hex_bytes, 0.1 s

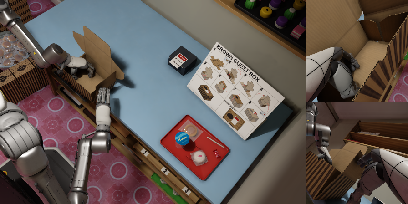R -137 1307 761, 1 49 87, 0 -87 49, 103, tips 9 -8 133, 25 112 135, 7 110 136, -11 111 132. L -264 1395 958, 3 100 -5, -94 1 -34, 54, tips 13 -16 134, 25 -86 135, 7 -86 135, -11 -86 131. Base. Camera 2213, 7 86 50, 100 -8 0

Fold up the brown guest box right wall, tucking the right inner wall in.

82085685182F8C47890278008008008008008008008008008008008008008008008008008007CD800800800800800800800800800800800800800800800
